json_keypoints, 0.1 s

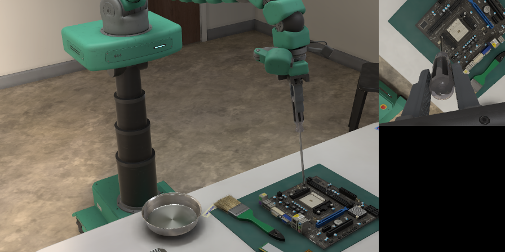R 832 103 246, 19 2 -98, 87 -47 16, 27. Camera 1759 -756 846, -77 44 -46, 52 85 -4
{"arm": {"points": [808.6, 100.5, 363.3, 811.3, 114.2, 241.8, 852.3, 92.3, 249.3]}}

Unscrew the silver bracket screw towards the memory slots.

{"arm": {"points": [809.1, 100.5, 361.6, 823.7, 108.0, 242.3, 841.4, 98.5, 245.6]}}
